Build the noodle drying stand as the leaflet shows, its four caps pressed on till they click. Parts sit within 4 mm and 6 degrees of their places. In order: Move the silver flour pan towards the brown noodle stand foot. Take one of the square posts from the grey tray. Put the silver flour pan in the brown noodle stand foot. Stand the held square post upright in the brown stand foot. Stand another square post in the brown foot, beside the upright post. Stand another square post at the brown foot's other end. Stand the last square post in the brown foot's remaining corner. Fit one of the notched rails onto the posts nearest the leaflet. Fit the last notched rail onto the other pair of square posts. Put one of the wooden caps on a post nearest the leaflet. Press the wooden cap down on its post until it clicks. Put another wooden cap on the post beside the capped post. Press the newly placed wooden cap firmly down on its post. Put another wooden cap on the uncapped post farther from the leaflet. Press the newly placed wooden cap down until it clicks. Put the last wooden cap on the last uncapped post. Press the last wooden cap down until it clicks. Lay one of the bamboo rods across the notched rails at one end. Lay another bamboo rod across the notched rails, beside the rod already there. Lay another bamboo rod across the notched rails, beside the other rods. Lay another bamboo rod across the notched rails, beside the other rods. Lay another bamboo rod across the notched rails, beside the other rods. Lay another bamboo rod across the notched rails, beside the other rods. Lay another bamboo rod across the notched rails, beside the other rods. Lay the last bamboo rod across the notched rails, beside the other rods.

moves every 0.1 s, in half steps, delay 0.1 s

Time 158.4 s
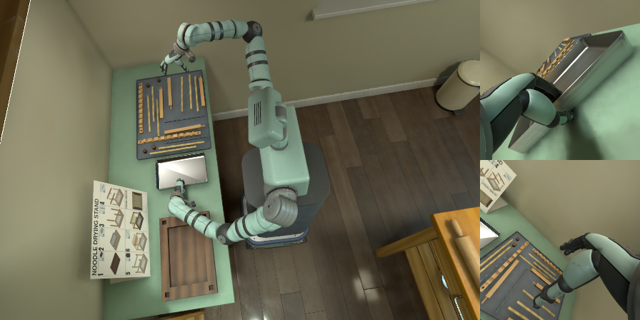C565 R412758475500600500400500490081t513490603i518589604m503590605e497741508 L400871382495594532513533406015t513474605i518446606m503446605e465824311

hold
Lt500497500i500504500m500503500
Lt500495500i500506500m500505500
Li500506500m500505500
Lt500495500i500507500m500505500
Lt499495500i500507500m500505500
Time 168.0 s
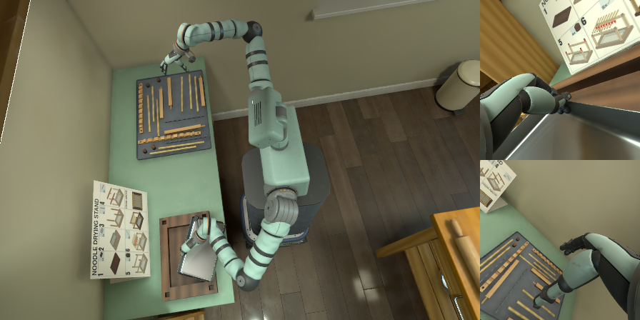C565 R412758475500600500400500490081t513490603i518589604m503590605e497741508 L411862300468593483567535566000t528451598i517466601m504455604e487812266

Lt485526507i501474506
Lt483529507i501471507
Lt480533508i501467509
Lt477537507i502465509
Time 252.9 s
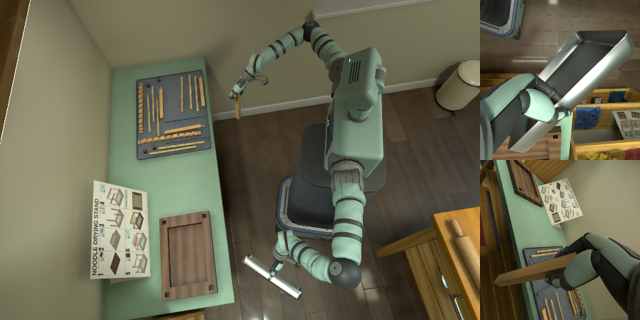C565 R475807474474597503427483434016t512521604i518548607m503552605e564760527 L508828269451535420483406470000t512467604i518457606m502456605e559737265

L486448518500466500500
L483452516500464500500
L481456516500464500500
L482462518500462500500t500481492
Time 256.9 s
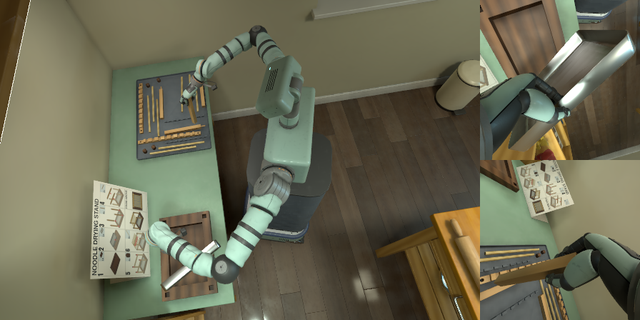C565 R416807469474597503427483434016t512521604i518548607m503552605e506760523 L431810278559535427522406473000t512467604i518457606m502456605e473757271

hold
hold
hold
hold
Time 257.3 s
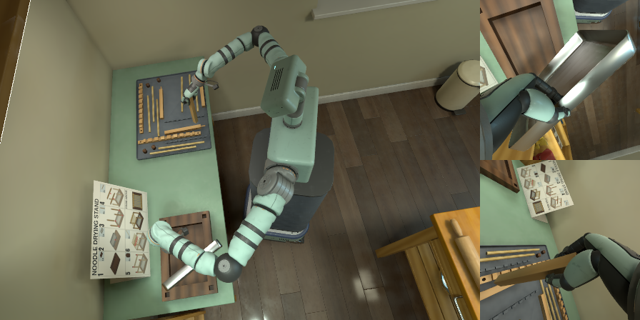C565 R417807469474596503427483434016t512521604i518548607m503552605e505760523 L431809279559535427522406473000t512467604i518457606m502456605e472757271

hold
hold
L501494506502494502500
L493494509502488504500
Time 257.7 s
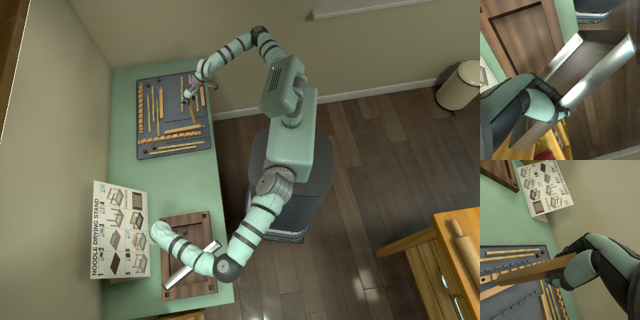C565 R417807469474596503427483434016t512521604i518548607m503552605e506760523 L431809278559535427522406473000t512467604i518457606m502456605e473757271

L489496509502484504500
L489498511504480504500
L487496513504478504500
L487496513503476506500
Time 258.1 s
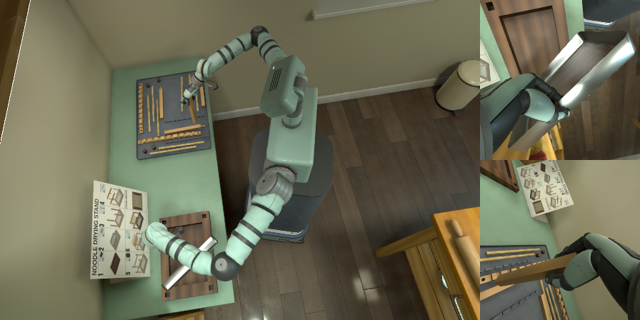C565 R416807469474597503427483434016t512521604i518548607m503552605e505760523 L429809281566538436528408474000t512467604i518457606m502456605e470757273

L487496513503474508500
L485496516503472508500
L484498518503470508500
L483500516505470508500
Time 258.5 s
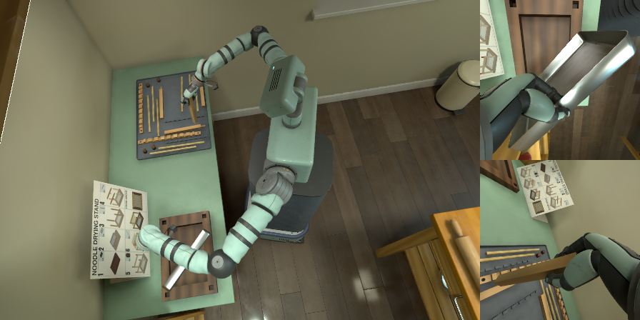C565 R417807469474596503427483434016t512521604i518548607m503552605e506760523 L426810284576543451537410479000t512467604i518457606m502456605e467757275

L483502516505470508500
L483504516503470508500
L483506516501470508500
L486508518501470508500
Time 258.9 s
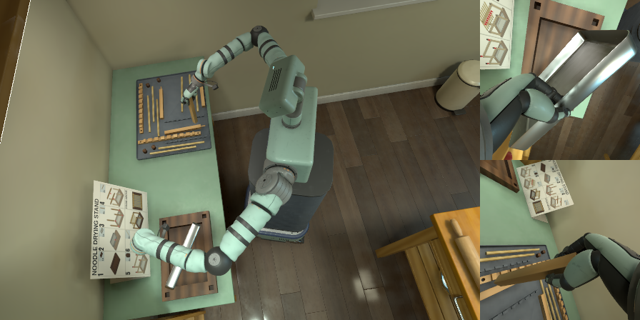C565 R417807469474597503427483434016t512521604i518548607m503552605e506760523 L422811289583548471546412486000t512467604i518457606m502456605e465758277

L486510518501470508500
L485512516501470508500
L487514513501472508500
L489516513499476508500e498518504
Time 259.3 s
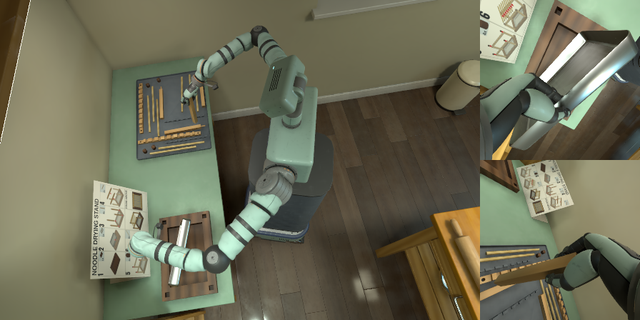C565 R417807469474597503427483434016t512521604i518548607m503552605e506760523 L418814293585552492552415497000t512467604i518457606m502456605e463759279

L489516513499478508500
L491514511501480506500
L495512509500482504500
L497510508498486504500
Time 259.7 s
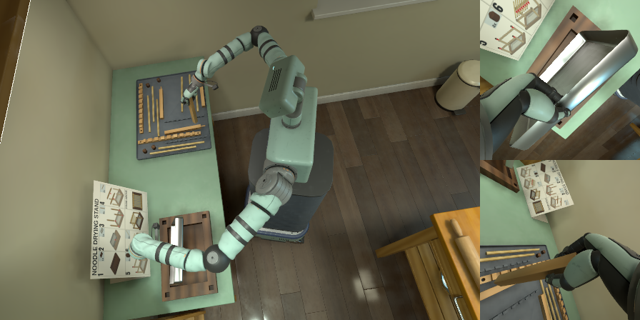C565 R417807469474597503427483434016t512521604i518548607m503552605e506760523 L415819296582556506556417507000t512467604i518457606m502456605e463762279

L498504504
L500498502500498502500
hold
hold
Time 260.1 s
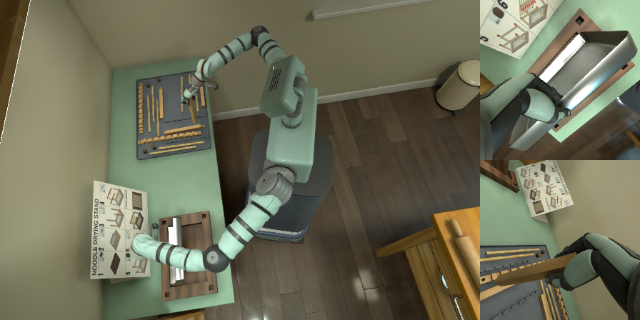C565 R417807469474597503427483434016t512521604i518548607m503552605e506760523 L414821297581558511557418511000t512467604i518457606m502456605e463763279

hold
hold
L504496500
L506494499
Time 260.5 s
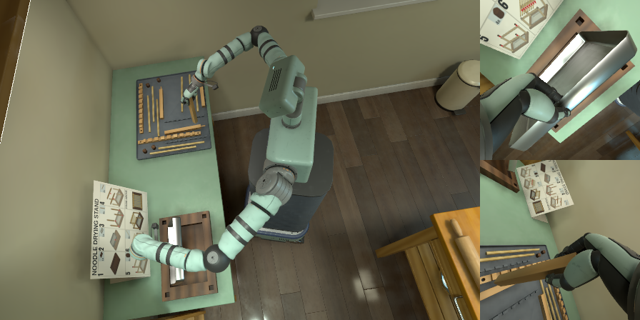C565 R417807469474597503427483434016t512521604i518548607m503552605e506760523 L414821297581558512557418511000t512467604i518457606m502456605e463763279

hold
hold
L502496502
hold
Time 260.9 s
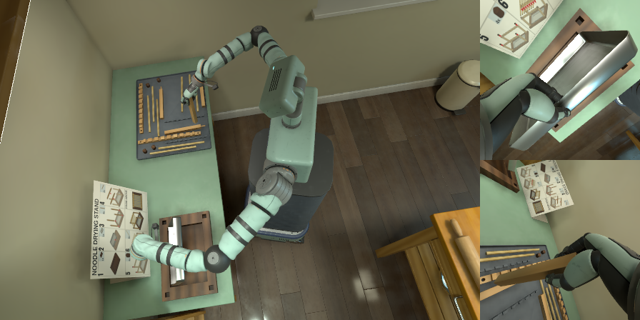C565 R417807469474597503427483434016t512521604i518548607m503552605e506760523 L414821297581558512557418511000t512467604i518457606m502456605e463763279

L500500502498500502500
L498508502
L500512502498500502500
L502512502
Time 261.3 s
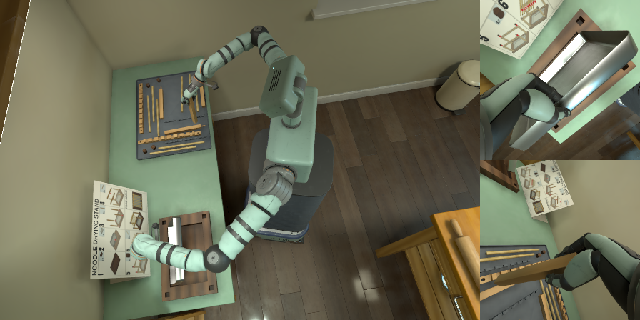C565 R417807469474597503427483434016t512521604i518548607m503552605e506760523 L413822297580558511557419511000t512467604i518457606m502456605e463764279

L502512502
L502510500
L502508500
L502508500
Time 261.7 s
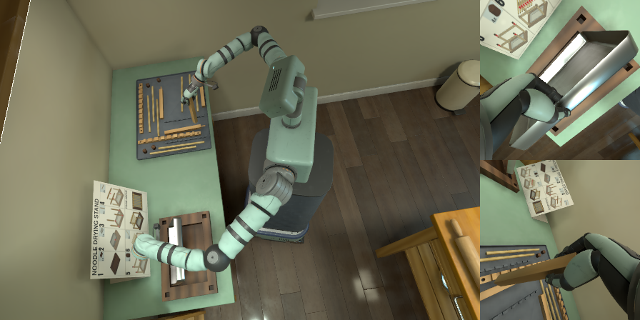C565 R417807469474597503427483434016t512521604i518548607m503552605e506760523 L413826297580559511558419512000t512467604i518457606m502456605e463766280

L502512500
L502514502
L502514502
L502514500
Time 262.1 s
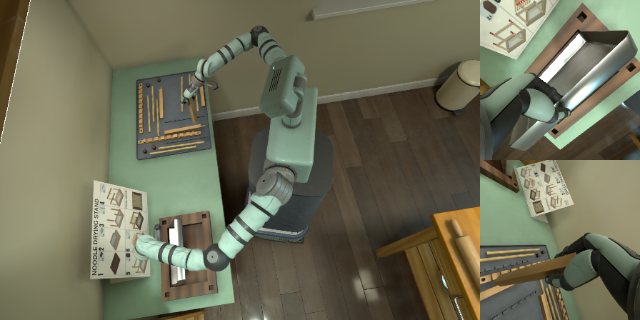C565 R417807469474597503427483434016t512521604i518548607m503552605e506760523 L413829297580559511558419512000t512467604i518457606m502456605e463768281

L502512500498500502500
L504510502
L504506502
L502502500
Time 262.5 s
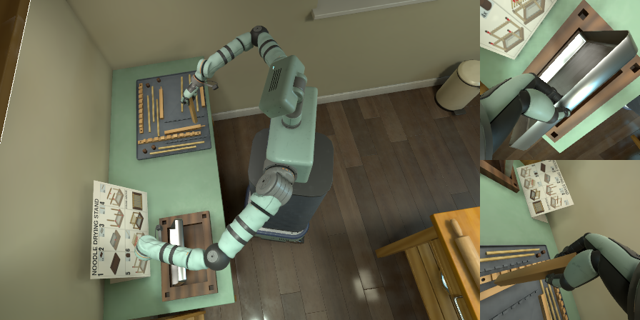C565 R417807469474597503427483434016t512521604i518548607m503552605e506760523 L413833297580559511558419512000t512467604i518457606m502456605e463770281

hold
hold
hold
L510500501499500506500
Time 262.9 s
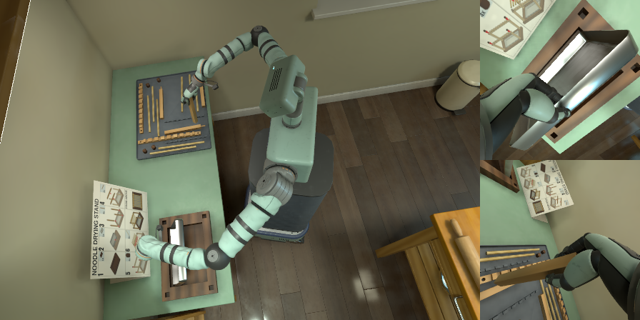C565 R417807469474596503427483434016t512521604i518548607m503552605e506760523 L413833297580559511558420512000t512467604i517457606m502456605e463770282

L520502502497500512500
L530504503498500520500
L539508504497500526500
L541512504497500528500
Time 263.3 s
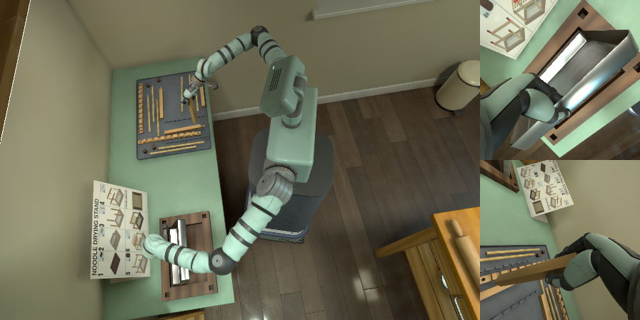C565 R417807469474597503427483434016t512521604i518548607m503552605e506760523 L417835298574566510565425514000t512467604i517457606m502456605e469769276

L541516506497500530500
L541518506495498531500
L539522506495498531500t503480491i499515493
L535524505497500530500
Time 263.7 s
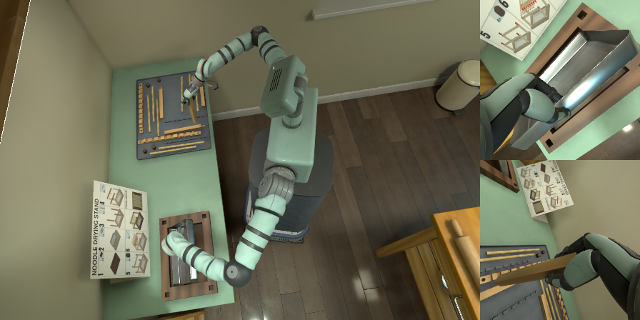C565 R417807469474596503427483434016t512521604i518548607m503552605e506760523 L425839299557582507580443516000t511467604i517457606m502456605e482765267

L531526505497500530500
L528528503495500533500e541508488
L526532503495500533500
L522534504495500531500
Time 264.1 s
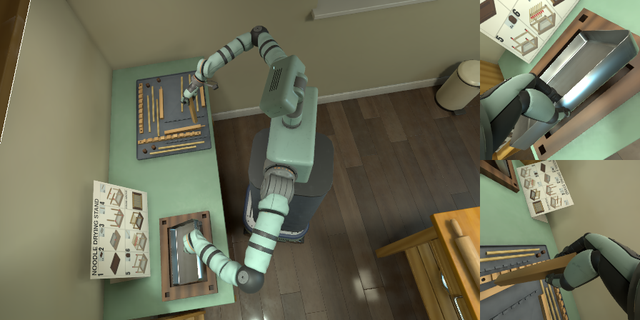C565 R417807469474597503427483434016t512521604i518548607m503552605e505760523 L431846300536593504592464518000t511467604i516457605m502456605e492764263

L518534502495500531500
L516534502497500530500
L514532503497500528500
L510528501496500524500
